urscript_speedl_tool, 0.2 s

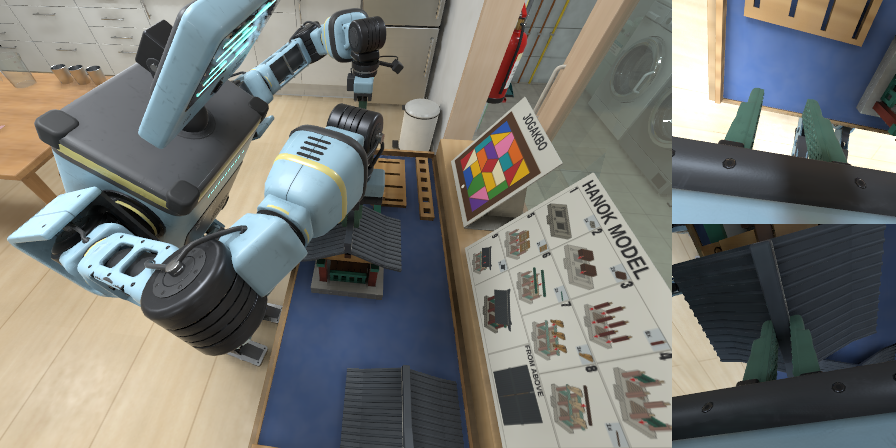R 26 474 412, 0 100 0, 99 0 -11, 14. L 72 474 811, 0 100 0, -12 0 -99, 39. Base. Camera 1506, -1 76 65, 100 1 0

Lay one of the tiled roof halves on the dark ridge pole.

speedl(in_tool([0.002, -0.001, 0.006, 0.00, 0.00, 0.00]), a=5) # right
rq_move(255) # right
speedl(in_tool([0.000, 0.000, 0.000, 0.00, 0.00, 0.00]), a=5) # left
rq_move(165) # left
set_base([0.000, 0.000, 0.00])
